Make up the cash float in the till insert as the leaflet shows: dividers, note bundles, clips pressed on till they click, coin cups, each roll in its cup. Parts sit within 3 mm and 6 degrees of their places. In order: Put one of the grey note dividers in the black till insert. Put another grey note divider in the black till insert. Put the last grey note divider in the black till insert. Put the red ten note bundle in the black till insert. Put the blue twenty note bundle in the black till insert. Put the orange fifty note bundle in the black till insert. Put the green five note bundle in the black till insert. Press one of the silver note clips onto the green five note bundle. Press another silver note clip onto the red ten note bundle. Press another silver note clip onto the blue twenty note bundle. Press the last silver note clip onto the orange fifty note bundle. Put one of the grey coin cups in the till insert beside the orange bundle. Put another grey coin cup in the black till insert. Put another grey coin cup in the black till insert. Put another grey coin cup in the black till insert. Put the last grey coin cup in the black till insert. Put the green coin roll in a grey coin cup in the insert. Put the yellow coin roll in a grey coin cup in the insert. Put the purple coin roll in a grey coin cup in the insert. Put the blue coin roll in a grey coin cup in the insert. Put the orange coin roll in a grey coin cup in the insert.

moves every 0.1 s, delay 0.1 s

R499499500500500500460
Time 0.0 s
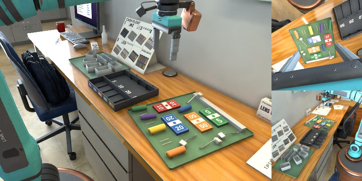C530 R527560422500600500460500592110

R497499503500501500460
R494499509500502500460
R487499523500506500460
R478499539500510500462
R470499555500513500500
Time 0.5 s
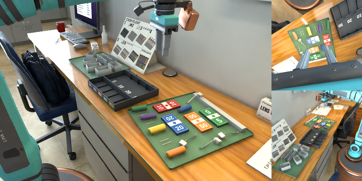C530 R524560427500600500464500593033

R466499563500515500500
R464499567501516500500
R463499569501517500500
R463499569501517500500
R463499569501517500500
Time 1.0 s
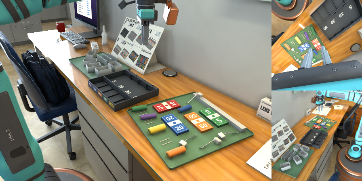C530 R509560455500600499487501599026

R463499569501517500500
R463498569501517501500
R463499569501516501500
R463499569501516501500
R463502569501517500500
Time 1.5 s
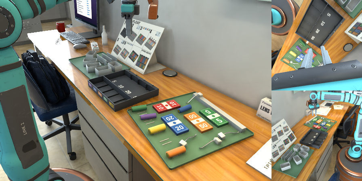C530 R493560486500600499513500599026

R463507569501517501500
R464519568501517501500
R464531568501517501500
R464543568500517500500
R463549569500517500500
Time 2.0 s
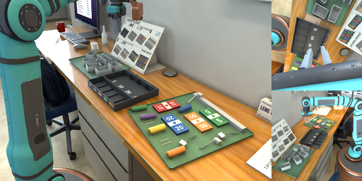C530 R476568517500600500539500592026

R463553569501516500500
R464554568501516501500
R464554568501517501500
R464554568501517501500
R464554569501517500500
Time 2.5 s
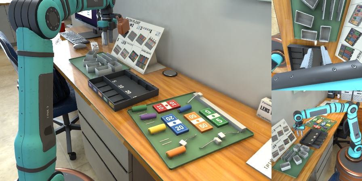C530 R460592548500600499561501579026

R464554568501516500500
R467553563501515500500
R470550556501514500500
R478539543501511500500
R485527529501507501500
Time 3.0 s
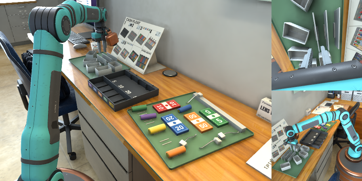C530 R445616576501600499578500562026

R493514514501504501500
R497505505
hold
hold
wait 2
R499498499
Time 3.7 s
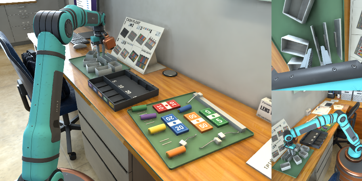C530 R442621582500600500581500558026

R499497498
hold
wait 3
R500503499500500499500
R500509498
R500517498
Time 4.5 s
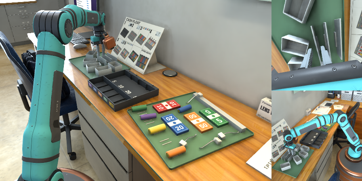C530 R442621582500600500581500558026

R500521498
R500518499
R500512499
hold
hold
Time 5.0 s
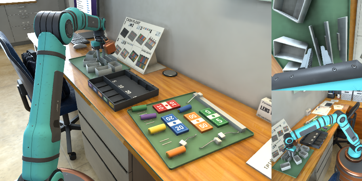C530 R442629582500600500581500558026

hold
R499499499500500500474
hold
hold
hold
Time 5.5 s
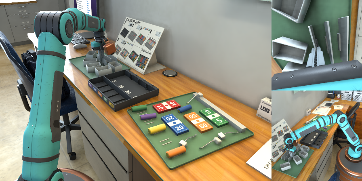C530 R442630582500600500581500558003

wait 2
R500497499
R500489499
R500479499
R500466499
R500458497501499500500
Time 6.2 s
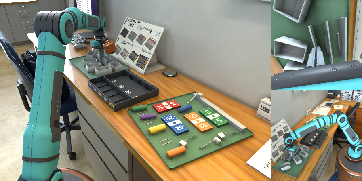C530 R442627582500600500581500558003

R504461491500496500500
R510470481500492500500
R520483464500485500500
R529492449500478499500
R536496437500473499500
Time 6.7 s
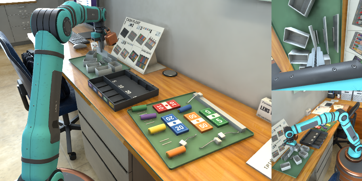C530 R445614576500600500575500566003

R539498433499471499500
R540498431499470499500
R540498431499470498500
R540498430499470498500
R540498430499470498500
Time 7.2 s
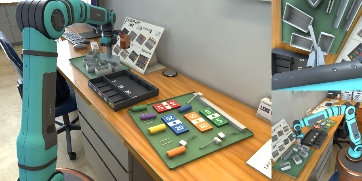C530 R463613547501600500539500592003

R540498430500469498500
R540498431500469499500
R540498431500469499500
R540499431499470498500
R540498431500470498500
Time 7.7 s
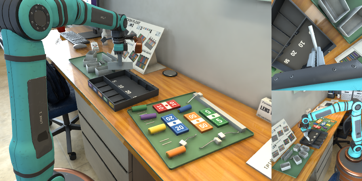C530 R481613517502600501492499600003

R539498432500471498500
R536498438500473499500
R531499446500476499500
R522504461500483499500
R514508475500489499500
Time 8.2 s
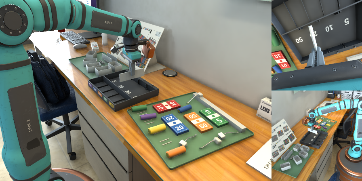C530 R498613488503600503450499587003

R506513488
R502512495
R500508498
R500503499
hold
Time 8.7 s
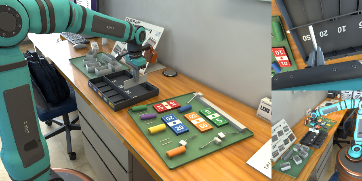C530 R502618482504600503442500582003

hold
R500501500500499499500
R500504500
R500506500
R500506499
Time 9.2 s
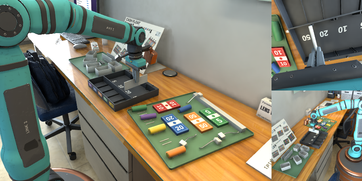C530 R502620482504600503442500581003

R499504498
R498503498500500500500
R498504498499500501500
R499508499498500503500
R501515500498500503500
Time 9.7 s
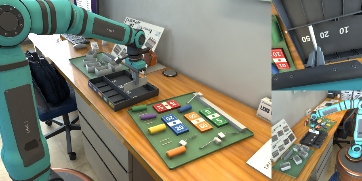C530 R502622482504600502441500581003

R501519500498500503500
R500518499
R500515499
hold
R500503499
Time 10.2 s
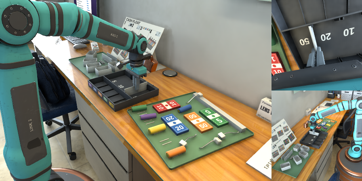C530 R502630482500600500441500581003

hold
hold
R500500499500500500514
R500500499500500500513
hold
hold
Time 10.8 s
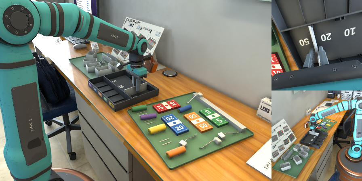C530 R502631482500600500441500581016

R499494499
R499486499
R499477501
R498470502500501500500
R493471512500505500500
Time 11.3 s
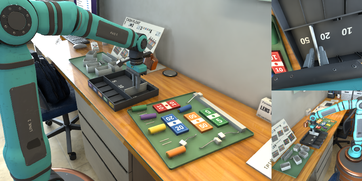C530 R502626482500600500441500581016

R486479525500512500500
R479489542500518500510
R473496556500524500500
R469498564500527500500
R466498567500528500500
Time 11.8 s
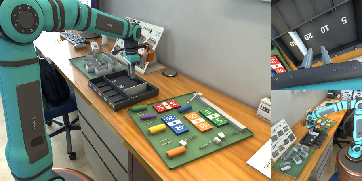C530 R494619499501600500463501593026

R465498567501529500500
R466499567501529500500
R466499567501529500500
R467499568501529500500
R466499568501529501500
